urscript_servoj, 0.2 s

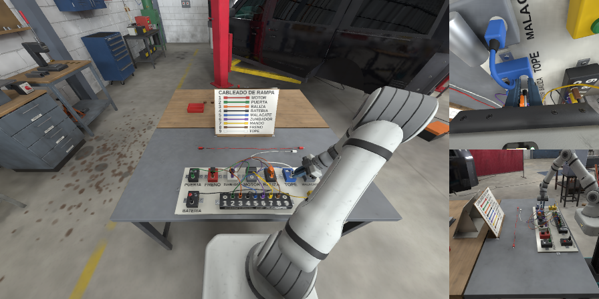R joints 42 38 110 33 56 -146, 456 -217 907, 9 54 -84, -98 18 1, 13. Torso joints 528. Base. Head 0 46. Camera 5 150 1560, 70 0 -72, 0 -100 0
servoj([0.7300, 0.6671, 1.9185, 0.5842, 0.9772, -2.5563])
rq_move(225)
set_torso([0.528])
set_base([0.000, 0.000, 0.0000])
set_head([-0.0014, 0.8008])

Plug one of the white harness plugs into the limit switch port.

servoj([0.7358, 0.6663, 1.9202, 0.5937, 0.9835, -2.5704])
rq_move(191)
set_base([0.000, 0.000, -0.0003])
